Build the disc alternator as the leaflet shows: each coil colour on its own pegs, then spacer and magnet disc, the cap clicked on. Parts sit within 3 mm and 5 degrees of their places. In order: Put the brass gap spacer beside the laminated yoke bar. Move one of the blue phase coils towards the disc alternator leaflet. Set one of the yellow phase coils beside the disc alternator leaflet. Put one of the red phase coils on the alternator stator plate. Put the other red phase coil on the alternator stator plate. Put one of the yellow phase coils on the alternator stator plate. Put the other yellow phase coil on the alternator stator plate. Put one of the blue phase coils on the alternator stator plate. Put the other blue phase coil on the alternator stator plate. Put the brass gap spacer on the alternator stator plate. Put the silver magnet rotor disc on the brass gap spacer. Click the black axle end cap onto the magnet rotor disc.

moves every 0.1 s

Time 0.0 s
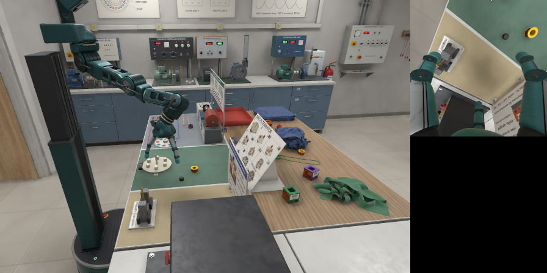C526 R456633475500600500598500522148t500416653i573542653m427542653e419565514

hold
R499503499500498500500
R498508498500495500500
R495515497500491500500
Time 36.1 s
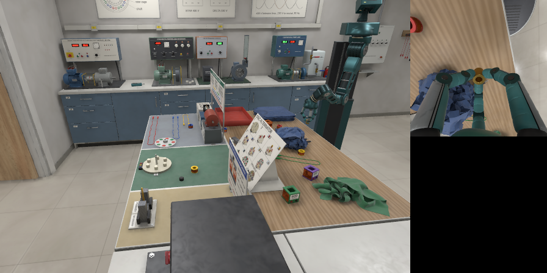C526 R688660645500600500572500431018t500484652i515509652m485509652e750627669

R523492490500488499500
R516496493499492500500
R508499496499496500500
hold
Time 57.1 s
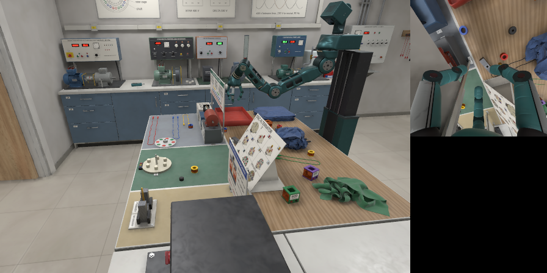C526 R549620642500600500572500430051t500466652i529517653m471517653e613602631

R500522500e500523499
R500523500e500523499
R500523500e500523499
R500523500e501523499
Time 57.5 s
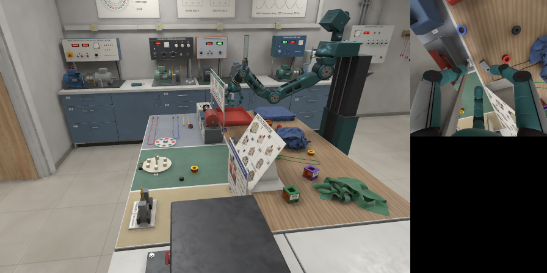C526 R549630642500600500572500430051t500466652i529517653m471517653e613612631

R500522500e500522499
R500522500e500522499
R500521500e500522499
R500521500e500522500
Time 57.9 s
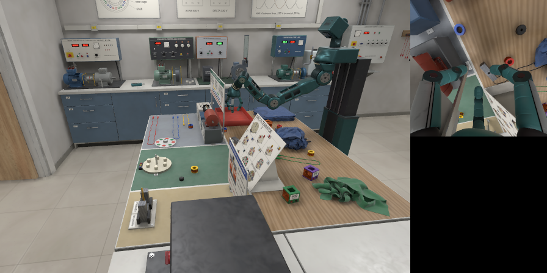C526 R549639642500600500572500430051t500466652i529517653m471517653e613621631

R500522500e500523500
R500523500e500524500
R500522500e500523499
R500523500e500523499
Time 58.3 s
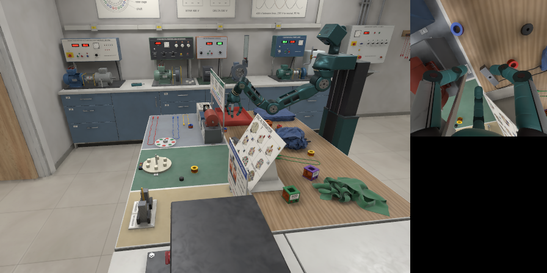C526 R549648642500600500572500430051t500466652i529517653m471517653e613631631

R500523500e501524499
R501524500e501524500
R500521500e500522500
R500522500e500522500
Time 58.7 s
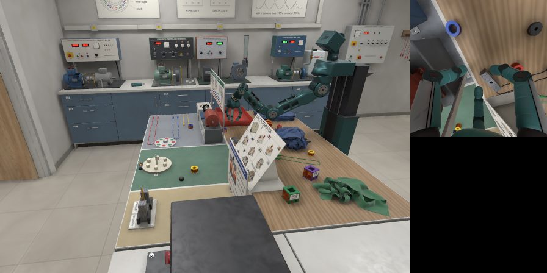C526 R549658642500600500572500430051t500466652i529517653m471517653e613640631

R500522500e500522499
R500521500e500522499
R500517500e499520499
R500513500e498516500
